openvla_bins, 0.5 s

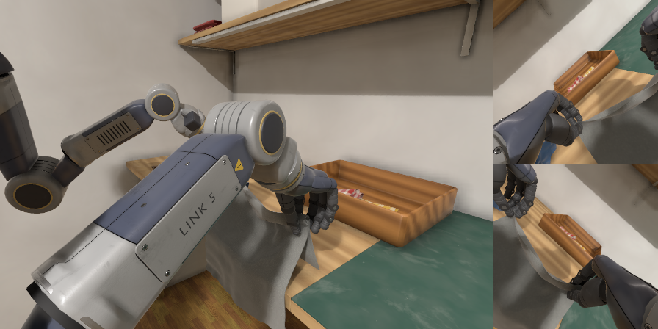R 92 99 452, 14 89 44, 66 -42 63, 0, tips 15 35 126, 22 49 125, 4 51 126, -13 47 122, -28 49 109. L -17 28 626, 21 91 35, -89 33 -31, 0, tips 16 -41 122, 21 -54 124, 4 -54 124, -13 -51 122, -27 -53 109. Base. Camera 1070, 1 -96 -27

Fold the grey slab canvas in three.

138 127 135 128 128 128 0 128 128 128 128 128 128 128 128 128 128 128 128 128 128 128 142 127 138 128 128 128 0 128 128 128 128 128 128 128 128 128 128 128 128 128 128 128 128 128 128
